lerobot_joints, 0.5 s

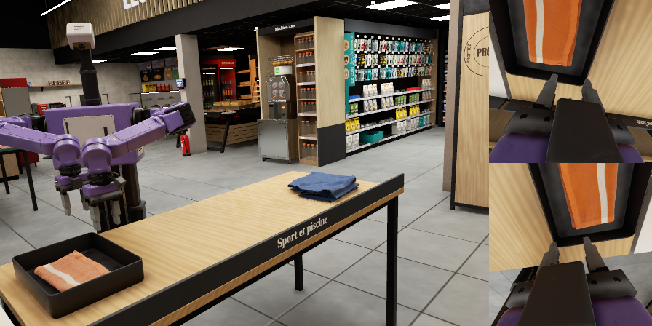R joints 102 16 72 104 -56 -87 68, 409 16 989, -1 0 -100, 67 -74 -1, 50. L joints 98 33 71 82 -54 -91 -64, 571 164 988, 0 0 -100, -67 74 0, 50. Torso joints 825. Base. Camera 1663 536 1361, -98 4 -20, 6 100 -7
{"right_j1.pos": 101.7, "right_j2.pos": 16.4, "right_j3.pos": 72.0, "right_j4.pos": 103.9, "right_j5.pos": -56.1, "right_j6.pos": -87.3, "right_j7.pos": 67.8, "right_grip.pos": 53, "left_j1.pos": 98.3, "left_j2.pos": 33.4, "left_j3.pos": 71.0, "left_j4.pos": 82.5, "left_j5.pos": -54.0, "left_j6.pos": -91.4, "left_j7.pos": -63.9, "left_grip.pos": 53, "t1.pos": 825.2, "forward.pos": 0.0, "left.pos": 0.0, "turn_left.pos": 0.0}

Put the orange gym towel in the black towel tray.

{"right_j1.pos": 103.9, "right_j2.pos": 18.8, "right_j3.pos": 72.1, "right_j4.pos": 107.4, "right_j5.pos": -54.8, "right_j6.pos": -87.7, "right_j7.pos": 68.6, "right_grip.pos": 71, "left_j1.pos": 101.0, "left_j2.pos": 36.7, "left_j3.pos": 70.2, "left_j4.pos": 88.6, "left_j5.pos": -53.5, "left_j6.pos": -92.0, "left_j7.pos": -61.2, "left_grip.pos": 70, "t1.pos": 825.3, "forward.pos": 0.0, "left.pos": 0.0, "turn_left.pos": 0.0}
